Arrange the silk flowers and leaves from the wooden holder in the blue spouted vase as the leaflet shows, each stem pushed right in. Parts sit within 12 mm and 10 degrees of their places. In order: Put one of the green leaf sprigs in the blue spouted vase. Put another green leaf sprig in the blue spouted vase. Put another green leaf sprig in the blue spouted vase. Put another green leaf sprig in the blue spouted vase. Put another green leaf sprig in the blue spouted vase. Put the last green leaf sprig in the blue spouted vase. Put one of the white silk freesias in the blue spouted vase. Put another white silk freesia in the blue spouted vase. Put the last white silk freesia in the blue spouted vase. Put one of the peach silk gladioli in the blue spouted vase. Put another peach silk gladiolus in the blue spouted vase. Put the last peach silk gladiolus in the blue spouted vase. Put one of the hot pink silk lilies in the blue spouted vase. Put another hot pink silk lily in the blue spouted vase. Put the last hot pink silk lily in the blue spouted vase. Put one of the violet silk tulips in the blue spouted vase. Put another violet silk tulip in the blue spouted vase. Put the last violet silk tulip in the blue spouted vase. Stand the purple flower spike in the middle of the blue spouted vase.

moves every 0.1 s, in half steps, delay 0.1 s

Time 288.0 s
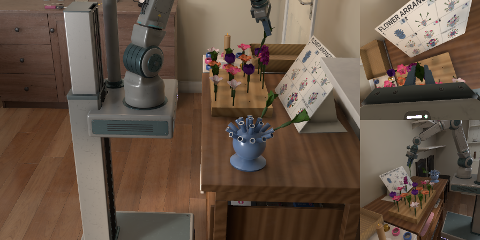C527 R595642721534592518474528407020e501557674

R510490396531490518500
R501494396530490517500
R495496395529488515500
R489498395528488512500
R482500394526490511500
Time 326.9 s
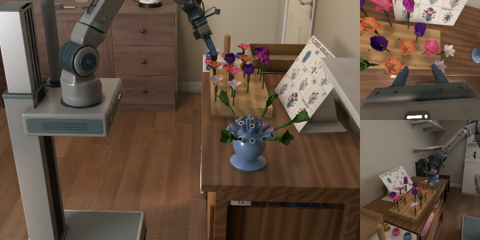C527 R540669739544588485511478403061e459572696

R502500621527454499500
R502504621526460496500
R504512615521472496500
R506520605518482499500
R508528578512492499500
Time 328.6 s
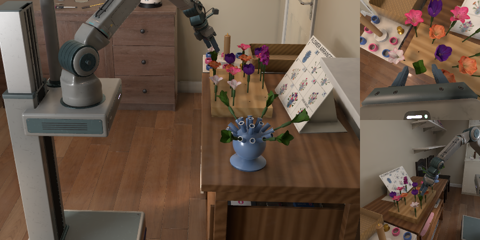C527 R543679779544587523546500411061e469587705

R509542504
R507534503
R505518502
R502506501
hold
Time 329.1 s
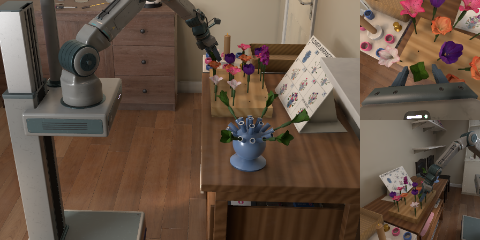C527 R545690780544587523547500411061e472593708

R500500500500498500460
R500500500500498500460
R498500499500500500460
R498498499500500500490
R500498500500500500490
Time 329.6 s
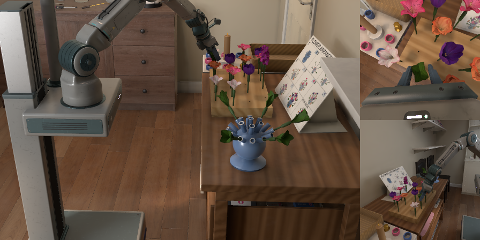C527 R545690780544587523547500412039e472593708

R500500500500500500490
R500500500500500500490
R500500500500500500490
R500500500500500500490
R500500500500500500490
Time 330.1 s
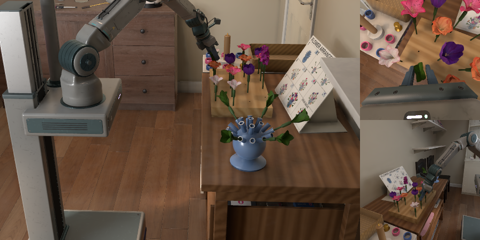C527 R545689780544587523547500412028e472593708

R500498500500500500490
R500498500502500501490
R501500498502500501490
R499500497500500500490
R498496499500500500490
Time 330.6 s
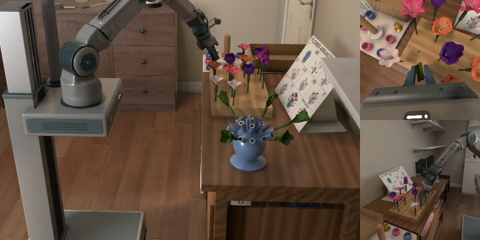C527 R545689780544587524547500412021e472593708

R500474500500500500490
R500452500e499480482
R495436496e495470476
R490432487500502500500e488460473
R475430467504506502500e470440463
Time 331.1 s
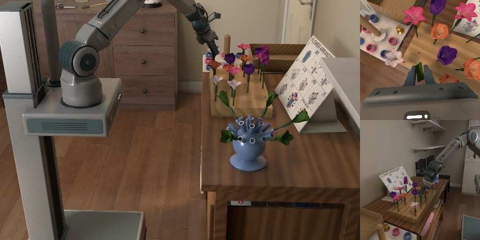C527 R545681780544587524547500412020e471589705

R459430445507512503500e455424454
R447434427511522505500e441418446
R444442419515532506500e435422443
R445450415520540509500e431430444
R448454414524546510500
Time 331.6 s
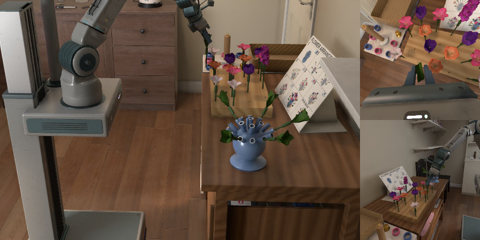C527 R534664765545586524533509406020e459570692

R454460416527552514500
R459464419527554514500
R465466419529556513500
R468468418529556513500
R473470416529554513500
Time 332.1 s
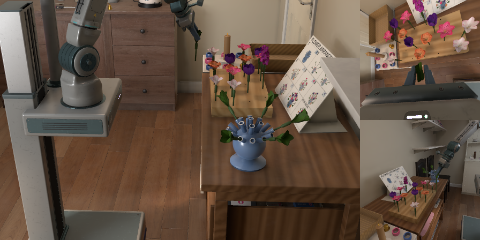C527 R522653744548585524486534407020e441556678

R479472414529554513500
R484472412529554513500
R488474412529554513500
R494478410529554513500
R499480408529554513500
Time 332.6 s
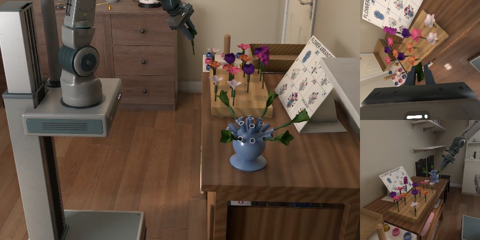C527 R517646721550584523442552438020e427550664

R501482407527554512500
R504486406527554514500
R509490406527556514500
R509494406527556514500
R509496406527554514500
